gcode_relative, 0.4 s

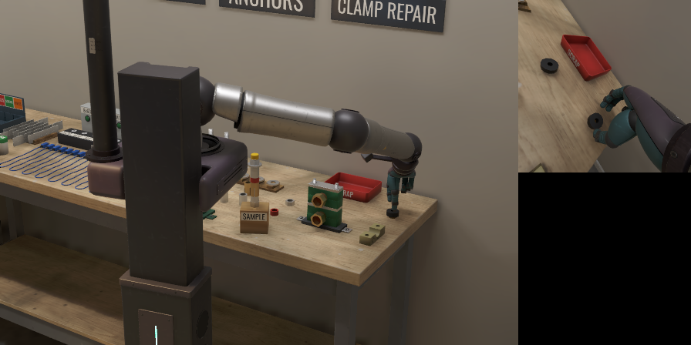R 608 -366 47, 0 0 -100, 97 25 0, 46, tips 15 17 124, 23 77 125, 7 77 125, -10 40 66, -22 39 60. Base. Camera -1503 -717 969, 88 31 -37, 34 -94 0

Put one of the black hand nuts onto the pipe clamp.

G91 G1 X-1.1 Y0.6 Z-11.1 A0.0 B0.0 C0.0 S46.0
